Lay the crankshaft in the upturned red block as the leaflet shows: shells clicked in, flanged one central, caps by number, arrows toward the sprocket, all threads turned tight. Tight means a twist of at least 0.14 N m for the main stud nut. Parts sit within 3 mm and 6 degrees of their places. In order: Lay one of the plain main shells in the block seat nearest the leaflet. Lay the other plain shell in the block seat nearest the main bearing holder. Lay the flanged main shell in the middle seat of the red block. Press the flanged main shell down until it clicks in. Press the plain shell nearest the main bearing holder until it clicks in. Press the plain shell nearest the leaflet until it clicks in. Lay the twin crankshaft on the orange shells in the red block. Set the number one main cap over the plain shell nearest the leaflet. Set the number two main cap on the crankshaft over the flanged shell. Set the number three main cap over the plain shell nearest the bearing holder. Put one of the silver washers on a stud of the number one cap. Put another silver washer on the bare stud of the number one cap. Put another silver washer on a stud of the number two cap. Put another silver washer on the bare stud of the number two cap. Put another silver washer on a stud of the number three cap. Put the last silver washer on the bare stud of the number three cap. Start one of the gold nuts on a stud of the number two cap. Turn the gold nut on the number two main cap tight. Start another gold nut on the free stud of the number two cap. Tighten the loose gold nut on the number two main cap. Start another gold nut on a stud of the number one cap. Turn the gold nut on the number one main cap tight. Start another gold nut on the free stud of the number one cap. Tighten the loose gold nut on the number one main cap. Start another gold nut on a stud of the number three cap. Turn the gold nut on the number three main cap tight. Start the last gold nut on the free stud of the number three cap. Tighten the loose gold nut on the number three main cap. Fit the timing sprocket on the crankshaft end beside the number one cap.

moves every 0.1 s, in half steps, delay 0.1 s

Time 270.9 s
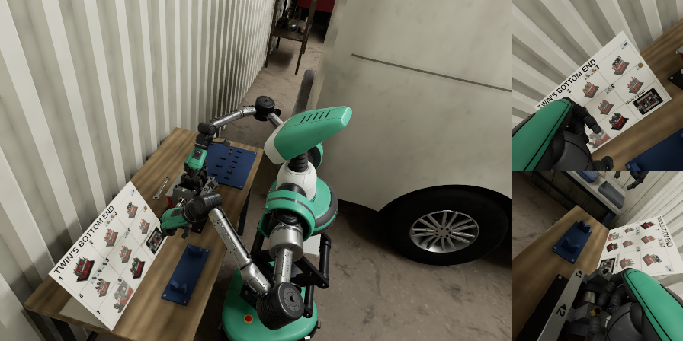C539 R469732508499600501479501402008t518530606i518563608m506543574r490540566l479539560e535681588 L464707413500600500597500476022t515479624i515428625m506457574r490460566l479461560e542691349

R502502495499384498500
R502504495499382498500e424514419
R503508496499382498500
R504506498500390500500
R502504499502432499500e467498445
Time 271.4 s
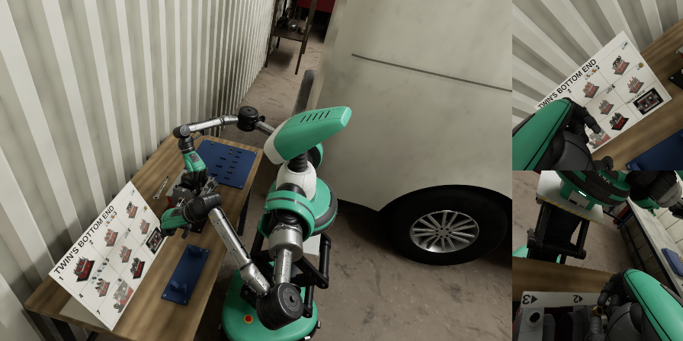C539 R469733507499600499570500428008t518530606i518563608m506543574r490540566l479539560e516688571 L464707413500600500597500476022t515479624i515428625m506457574r490460566l479461560e542692349

R500500500504476498500
hold
hold
R502500499t500503500i500498500
R502500499501504502500t500505500i501495500
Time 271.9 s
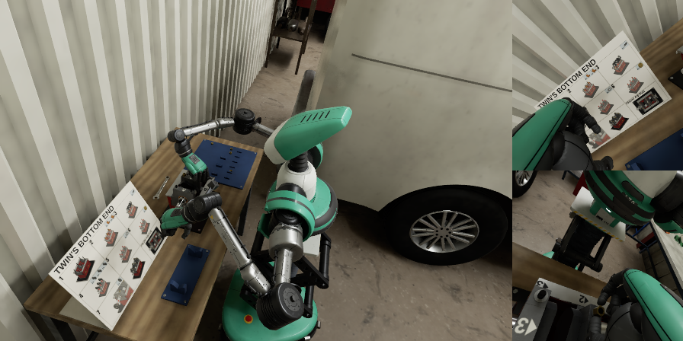C539 R469734507500600499588500453008t518531606i518563608m506543574r490540566l479539560e512688564 L464707413500600500597500476022t515479624i515428625m506457574r490460566l479461560e542691349

R502500499501508502500
R500498500500518500500t500499500i501495500
R500498500500544500500i500495500
R500500500500572500500t500501498i500498499e535498554
R499500503500596500500t501509495i501493495m500500498r500500498l500500498
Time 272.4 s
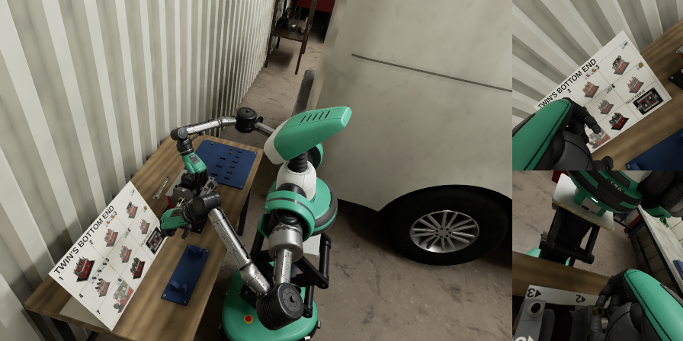C539 R469734507499600500574501432004t517532607i518557608m506543574r490540566l479539560e514688568 L464708413500600500597500476022t515479624i515428625m506457574r490460566l479461560e542692349

R498500505500610500500t502515492i503488492m500500497r500500497l501500497e566490579
R498498505498616501500t502516492i503486492m500500497
R499498503499616503500t502516493i503485492m500500497r500500497l501501497e575472564
R499496503499608503500t502515493m500500497r500500497
R501496502496598502500t502515492m500500497l500500498e553450528
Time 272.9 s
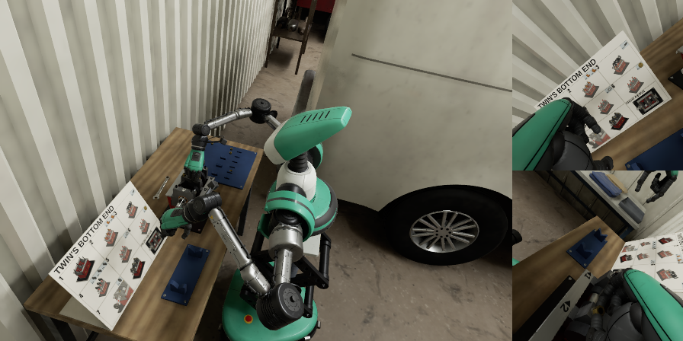C539 R469734508500600502490502401000t517535605i519557607m506544570r490540563l479539557e531684586 L464708413500600500597500476022t515479624i515428625m506457574r490460566l479461560e542692349

R501498502496590502500i503485491m500500497r500500497l500500498 Le500500500
R502498504499584503500e525442497
R501498502501582502500m500500497r500501497l500501498
R501498502500582500500e501438473
R504498503500584500500
